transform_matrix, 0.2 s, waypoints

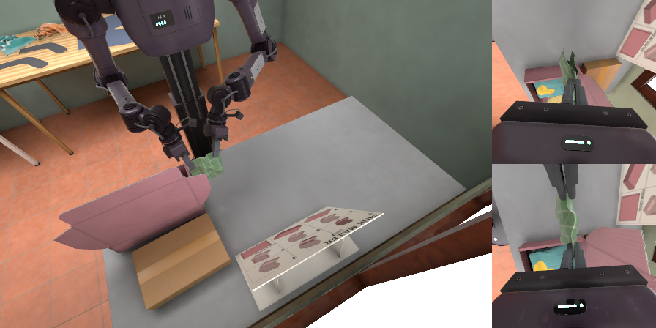R 383 -129 213, 34 17 -93, 94 1 34, 3. L 377 -31 217, 33 -36 -87, 94 2 35, 3. Base. Camera 893 -137 885, -52 23 -83, 46 89 -4
right matrix: -0.068 0.939 0.336 0.383 0.986 0.012 0.166 -0.129 0.151 0.343 -0.927 0.213; gripper: 0.003
left matrix: 0.110 0.938 0.328 0.377 0.934 0.016 -0.357 -0.031 -0.341 0.345 -0.875 0.217; gripper: 0.003
base: 0.000 0.000 0.000

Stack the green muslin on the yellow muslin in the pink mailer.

right matrix: -0.067 0.939 0.337 0.382 0.986 0.011 0.164 -0.131 0.150 0.343 -0.927 0.214; gripper: 0.000
left matrix: 0.108 0.938 0.330 0.378 0.936 0.016 -0.352 -0.032 -0.335 0.347 -0.876 0.218; gripper: 0.001
base: -0.010 -0.091 0.003
